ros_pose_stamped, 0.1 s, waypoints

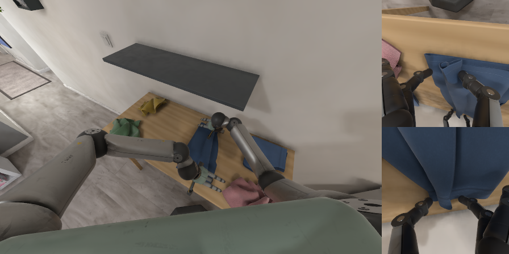R 630 -220 29, 41 -12 -90, 54 83 13, 50, tips 0 -35 145, 23 102 129, 0 33 146, -23 102 129. L 329 -97 32, 14 -35 -93, 61 77 -20, 50, tips 0 35 145, 23 -102 130, 0 -33 147, -23 -102 129. Base. Head -6 52. Camera 129 -9 723, 61 -6 -79, -10 -99 0
right_pose: {position: {x: 0.6303, y: -0.2201, z: 0.0290}, orientation: {x: 0.288, y: 0.932, z: 0.002, w: 0.221}}
right_gripper: {position: 0.0503}
right_thumb: {thumb_x: 0.0000, thumb_y: -0.0346, thumb_z: 0.1452}
right_index: {index_x: 0.0230, index_y: 0.1023, index_z: 0.1293}
right_middle: {middle_x: 0.0000, middle_y: 0.0333, middle_z: 0.1465}
right_ring: {ring_x: -0.0230, ring_y: 0.1024, ring_z: 0.1289}
left_pose: {position: {x: 0.3288, y: -0.0969, z: 0.0323}, orientation: {x: 0.307, y: 0.932, z: -0.148, w: 0.122}}
left_gripper: {position: 0.0502}
left_thumb: {thumb_x: 0.0000, thumb_y: 0.0351, thumb_z: 0.1447}
left_index: {index_x: 0.0230, index_y: -0.1022, index_z: 0.1296}
left_middle: {middle_x: 0.0000, middle_y: -0.0328, middle_z: 0.1465}
left_ring: {ring_x: -0.0230, ring_y: -0.1025, ring_z: 0.1291}
base: {forward: 0.0000, left: 0.0000, turn_left: 0.000}
head: {pan: -0.105, tilt: 0.908}

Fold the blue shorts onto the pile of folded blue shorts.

right_pose: {position: {x: 0.6136, y: -0.2296, z: 0.0250}, orientation: {x: 0.289, y: 0.935, z: -0.020, w: 0.205}}
right_gripper: {position: 0.0507}
right_thumb: {thumb_x: 0.0000, thumb_y: -0.0357, thumb_z: 0.1450}
right_index: {index_x: 0.0230, index_y: 0.1022, index_z: 0.1293}
right_ring: {ring_x: -0.0230, ring_y: 0.1027, ring_z: 0.1286}
left_pose: {position: {x: 0.3249, y: -0.1116, z: 0.0318}, orientation: {x: 0.305, y: 0.931, z: -0.163, w: 0.116}}
left_gripper: {position: 0.0506}
left_thumb: {thumb_x: 0.0000, thumb_y: 0.0352, thumb_z: 0.1446}
left_index: {index_x: 0.0230, index_y: -0.1028, index_z: 0.1293}
left_middle: {middle_x: 0.0000, middle_y: -0.0327, middle_z: 0.1466}
left_ring: {ring_x: -0.0230, ring_y: -0.1028, ring_z: 0.1288}
base: {forward: -0.0002, left: 0.0001, turn_left: 0.000}
head: {pan: -0.089, tilt: 0.893}
